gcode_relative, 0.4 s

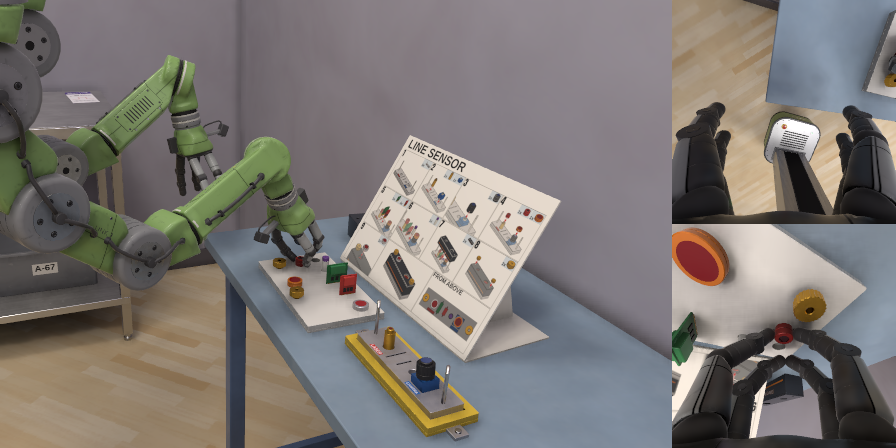R 584 140 38, 39 27 -88, -56 83 0, 19, tips 19 -17 147, 18 18 147, -18 9 147, -18 -6 147. L 406 338 106, 19 -10 -98, 28 -95 15, 126, tips 18 74 147, 18 -74 147, -18 -74 147, -18 74 147. Base. Camera 231 -1022 598, 31 87 -38, 95 -31 6

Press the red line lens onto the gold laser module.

T1 G91 G1 X0.3 Y0.0 Z3.4 A0.0 B0.0 C0.0 S0.1
T1 M100 (thumb) -0.2 20.6 -9.5
T1 M100 (index) 0.0 -27.9 -13.5
T1 M100 (middle) 0.0 -23.6 -15.5
T1 M100 (ring) 0.0 24.8 -16.7
